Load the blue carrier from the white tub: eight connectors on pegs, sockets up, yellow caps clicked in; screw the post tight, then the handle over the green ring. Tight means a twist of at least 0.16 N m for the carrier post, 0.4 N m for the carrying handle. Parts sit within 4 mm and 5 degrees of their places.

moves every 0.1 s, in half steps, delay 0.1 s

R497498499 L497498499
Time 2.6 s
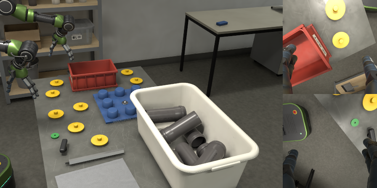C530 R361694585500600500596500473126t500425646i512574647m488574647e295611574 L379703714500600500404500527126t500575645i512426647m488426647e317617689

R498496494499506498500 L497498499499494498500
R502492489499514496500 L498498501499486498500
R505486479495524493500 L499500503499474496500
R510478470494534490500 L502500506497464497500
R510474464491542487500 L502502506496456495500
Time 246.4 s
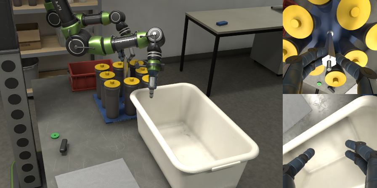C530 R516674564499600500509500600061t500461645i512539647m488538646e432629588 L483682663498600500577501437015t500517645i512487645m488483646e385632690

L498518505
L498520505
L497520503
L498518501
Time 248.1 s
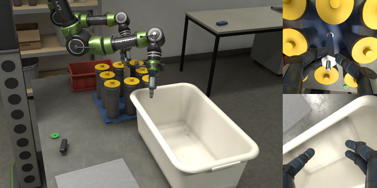C530 R516674564499600500509500600061t500461645i512539647m488538646e432629588 L483686663500600501529501404014t500516644i512487645m488483646e391630691

L493496498498618501500
L493494498498618501500
L496492500498618501500
L496490500499598503500
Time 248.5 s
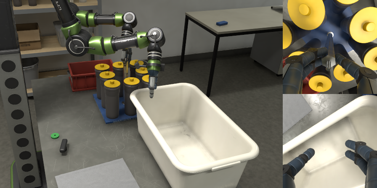C530 R516674564499600500509500600061t500461645i512539647m488538646e432629588 L483686663501600500465501406014t500516644i512487645m488483646e401627690

L496490500499564503500
hold
Lt500484493i500510496m500519492
Lt500486495i500509497m500517494
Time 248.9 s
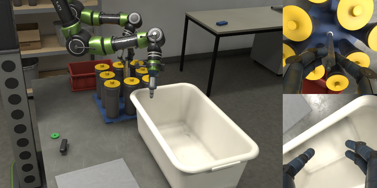C530 R516674564499600500509500600061t500461645i512539647m488538646e432629589 L482685663500600500434499425014t500516644i512487645m488483646e408623688

hold
hold
hold
L498476501
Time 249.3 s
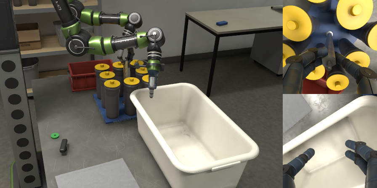C530 R516674564499600500509500600061t500461645i512539647m488538646e432629588 L482685663500600500434499425015t500517645i512487645m488483646e408623688

L498460501500496500500
L498458501500486500500
L496472501500474500500
L496488501500464500500
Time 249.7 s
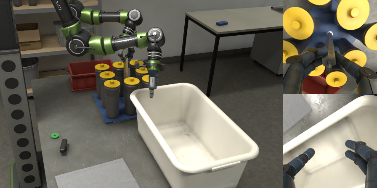C530 R516674564499600500509500600061t500461645i512539647m488538646e432629589 L483680663500600500437499422015t500517645i512487645m488483646e408623688

L497494503500460500500
L499496503500458500500
L499496503500458500500
L498498501500458500500
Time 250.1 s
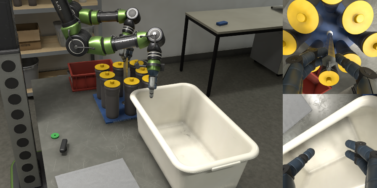C530 R516674564499600500509500600061t500461645i512539647m488538646e432629589 L483680663499600500458500409015t500517645i512487645m488483646e404625689

L498498501500458500500
L496498501499458498500
L496498501500458500500
L496496501499458498500
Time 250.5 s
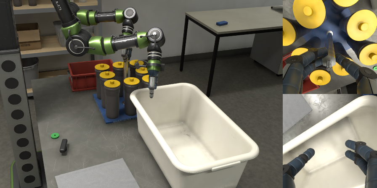C530 R516674564499600500509500600061t500461645i512539647m488538646e432629588 L483680663499600500477500403015t500517645i512487645m488483646e401626690

L499496503500458500500
L497498503500458500500
L499496503500458500500
L498498501498458501500
